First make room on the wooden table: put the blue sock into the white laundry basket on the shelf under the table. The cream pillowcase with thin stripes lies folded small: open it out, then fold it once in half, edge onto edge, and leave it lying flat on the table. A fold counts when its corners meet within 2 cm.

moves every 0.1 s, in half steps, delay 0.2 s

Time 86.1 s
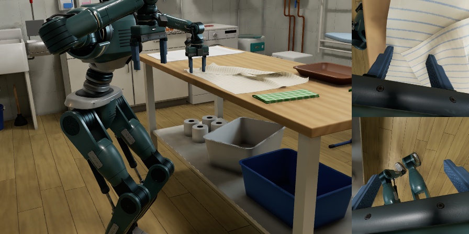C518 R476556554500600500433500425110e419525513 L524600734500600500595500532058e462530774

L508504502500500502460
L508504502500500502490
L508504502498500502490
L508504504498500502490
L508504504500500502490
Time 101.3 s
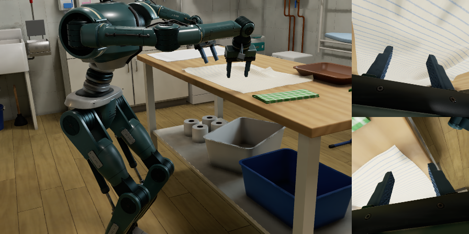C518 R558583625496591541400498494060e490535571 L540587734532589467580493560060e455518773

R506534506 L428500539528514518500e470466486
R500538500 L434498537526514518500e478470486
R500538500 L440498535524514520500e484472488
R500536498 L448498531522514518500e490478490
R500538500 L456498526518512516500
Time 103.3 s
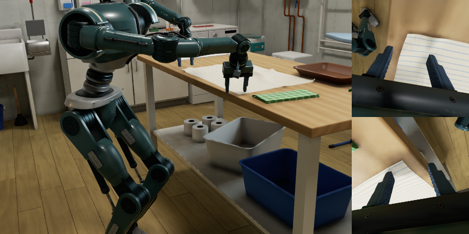C518 R556597623500591541400500499060e488544567 L510594750501600500592499538060e444506768

R522488520
R512494512
hold
hold
hold
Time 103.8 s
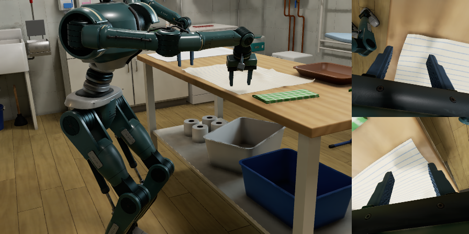C518 R560592628501591541400502499060e491540575 L510594751501600500592499538060e444506768

R496514500 L506512502
R494528500 L510524502
R496532500 L506528502
R498528500 L502526500
R498524498 L500520500
R500520500 L500514500
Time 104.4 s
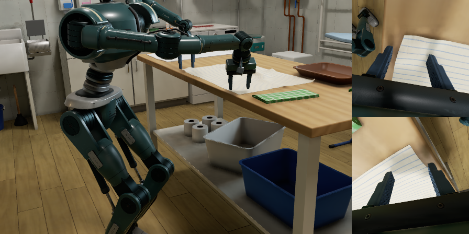C518 R559597628501591541400502499060e491543575 L511598751501600500593499538060e447507769

R500516500 L500510500
hold
hold
R504510500498500500460 L502510502500500502460
R506506500498500500460 L506510502500500502460
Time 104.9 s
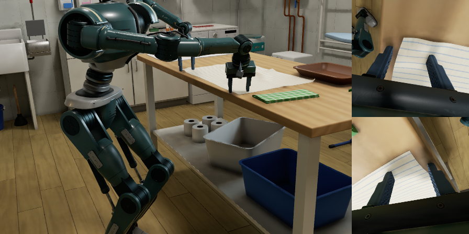C518 R559599628501591541400502499060e490544575 L511601751502600500592498538060e448507769

R510506500498500500460 L504510502498500504460
R506506500500500502460 L500508500498500504490
R504506500500500502490 L500510500498500504490
R504506500498500502490 L502510500498500502490
R504506500498500500490 L502510500498500504490
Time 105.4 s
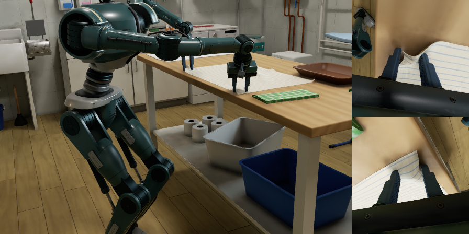C518 R561599628501591541400502499033e491544577 L513601751502600501592497538034e449507770

R502506500500500500490 L500510500498500504490
R500506500500500502490 L498510498498500502490e500512504
R500506502498500502490 L496510498498500502492e500508502
R500506502498500502494 L496510500498500504494
R498506500500500502495
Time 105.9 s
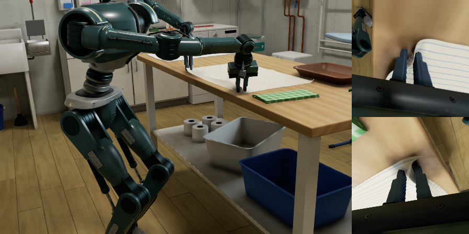C518 R562599628502591541400502499013e491544578 L514600752503600501592497538012e449509770

R498506500 L496510500
hold
hold
hold
hold
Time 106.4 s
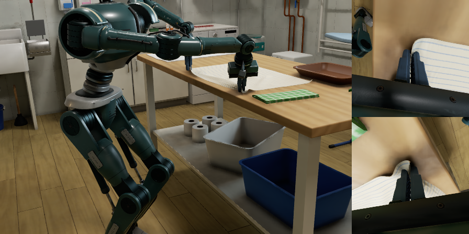C518 R562599628501591541400502499004e491544578 L514600752502600500593498538004e449509770

R494498498496494500500 L490500496498500504500
R490486496494486500500 L484488492496500508500
R486472492492480500500 L484472492496500508500
R484464490492476500500 L480460490496500510500
R482458488490474500500 L478454488494500512500
R480456490490472500500 L476454488492498512500
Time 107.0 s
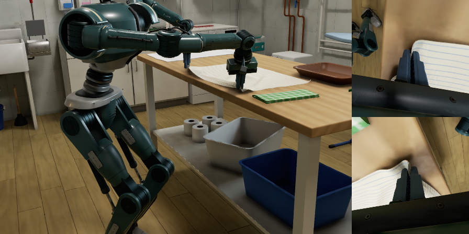C518 R559595627497593537401502487003e491541578 L511596750497600498592503538003e448508769

R478456488490472498500 L476454486492498512500
R478454486490474498500 L476450486494500512500e484494494
R476446484492482500500 L472440484494500518500e488496496
R472436486496492500500 L468434484492500522500
R472430484 L468428482490500524500
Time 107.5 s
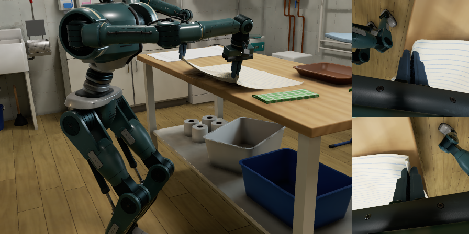C518 R553582624490596527407500463003e492533576 L504582747485599492591517538003e443504767

R472428482 L468428482490502526500
R474436484e488462470 L472436484490502524500
R478444488 L476444488492500520500
R482456490 L480454490494500516500
R486468492 L486466492496500512500
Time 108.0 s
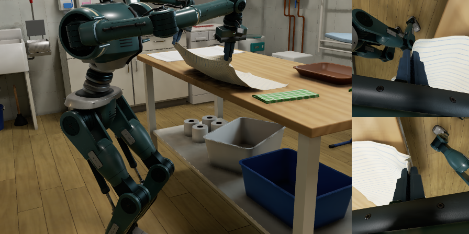C518 R546563619490596525408500461003e489523567 L495564742464592484585539535003e442501766

R494484494 L494484496
L498496500
L500500500500500502500
hold
hold
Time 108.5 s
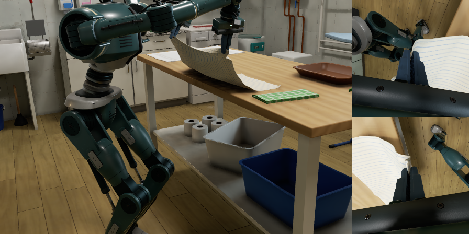C518 R543557618490596525408500461003e487520564 L493557741458589482582546535003e442499765

hold
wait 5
R490500496 L496500500
R480500492 L492500498498500502500
R478500490 L492500496498500504500
R482500492 L494500496
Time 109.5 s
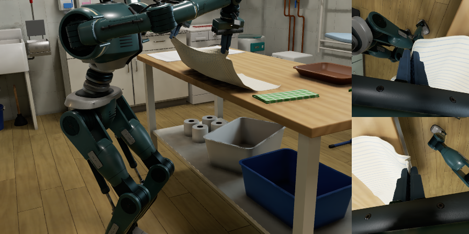C518 R543558618490596525408500461003e487520563 L493558741457589482582546535003e443499765

R490500494
hold
hold
R500500500
hold
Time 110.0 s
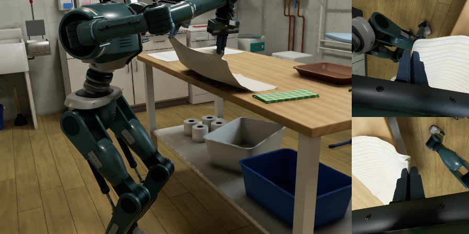C518 R539558616490596525408500461003e485520559 L491558740456588481581548534003e442499765

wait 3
R516500508 L510500506502500496500
R534500514 L522502510504500490500
R552502521 L534506514506500486500
R562508525 L542510518508500482500
R566522527500500494500 L550522521510500478500
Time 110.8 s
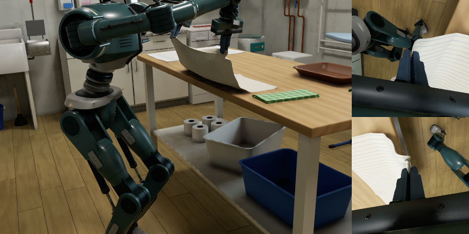C518 R544558618489596526408500461003e487520563 L495558741460590483583543535003e443499765

R566534527502500486500 L556536523510500474500
R562546527506498480500 L556550523512500474500
R558554525506500474500 L556558523512500474500
R556558521508500470500 L556560523510500476500
R552556521508500470500 L552560521508498482500
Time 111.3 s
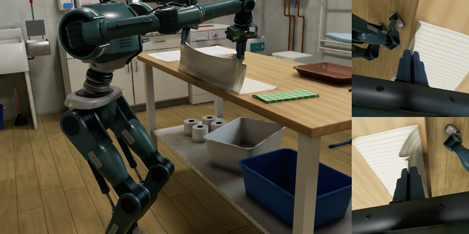C518 R561566626499596528409511461003e492523583 L509567747481598492590520538003e446503767

R550554521508500470500 L548558519508498484500
R548554523510500468500 L548558521506500486500
R548556521510500468500 L548558521504500490500
R550556519508500470500 L548556519504500492500
R548554519508500470500 L548554519
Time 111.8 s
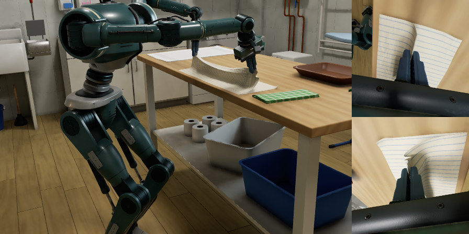C518 R575582632526590535416539463003e492533582 L524584753497600498592504539003e453507770

R542546520510500470500 L544550520
R534534516510500474500 L534538516
R526522512508500478500 L524526510
R518514508504500482500 L518518508
R512510504504500486500 L514512506
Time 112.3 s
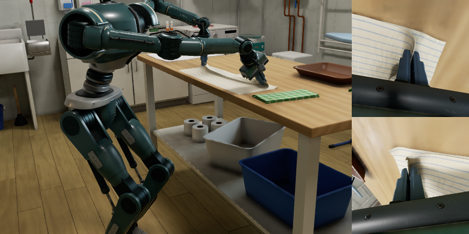C518 R587595636548577542429563467003e492544584 L535597758499600499592501539003e466513771

L506506502500500498500
hold
R500500500
hold
hold
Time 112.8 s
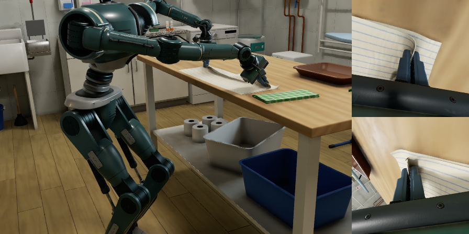C518 R589596637555572543435569468003e491548583 L537599759500600499592500539003e469515772

hold
R500496500500500500537 L502502500500500500537
R500492500
R502488500 L500502502
R500488500 L498502500
R500490500 L500504500
R500488500 L502504502
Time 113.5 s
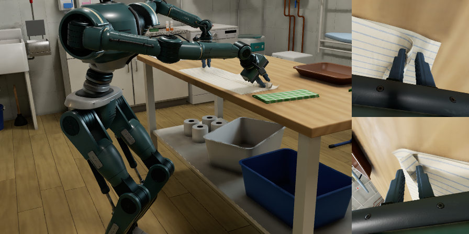C518 R589595637555572543435569468026e491547583 L537599759500600499592500539023e469515772

R500472500 L514502506
R498456498 L528500512
R494450492498500502500 L534500514
R484450484498500506500 L534500514
R464460464496500516500 L534500516
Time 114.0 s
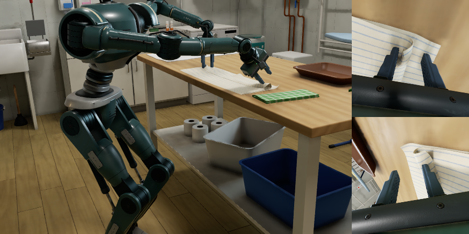C518 R589588637555572543435569468040e491543581 L540600760500600499592500539040e471517771

R447470447494500526500 L536500516
R437476437492500530500 L534502514
R431476433490500530500 L534500514
R429476429490500532500 L534500516
R429476429492500532500 L534500516
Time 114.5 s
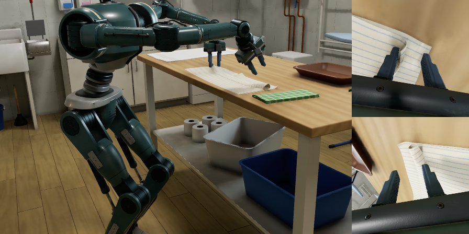C518 R578577626542582540424556466040e489534568 L550600764500600499592501539040e478522771

R429476429492500532500 L532494512
R429474431490498532500 L526482510
R427474431490498532500 L518462508
R429474431492500532500 L508446504
R435476437492500530500 L504446502
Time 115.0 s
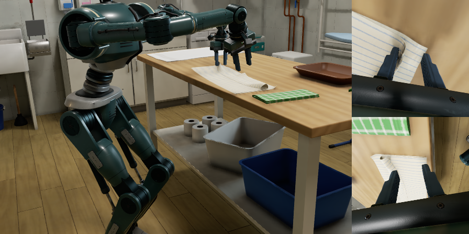C518 R559570607516593532412529462040e484527554 L559598768500600499592501539040e485528769

R441478445492500526500 L504456502
R456484456494500520500 L502476502
R468486466496500516500
R482494482e498488496
hold
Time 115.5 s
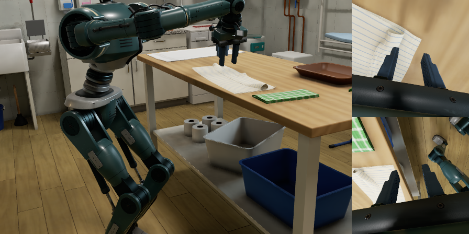C518 R542563591493596526408504461040e478522546 L560586769500600499592500539040e485527769

hold
hold
L498500476500500498460
L497498448502500496500
L495496426504500496500
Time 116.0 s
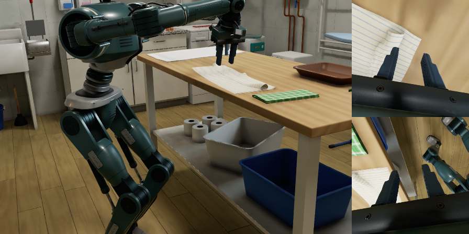C518 R540563589489596525408500461040e477521545 L560586769500600499592500539040e485527769

L495494410502500496500
L495494402502500494500
L495494396502500494500
L493494396502500494500
L495494398502500494500
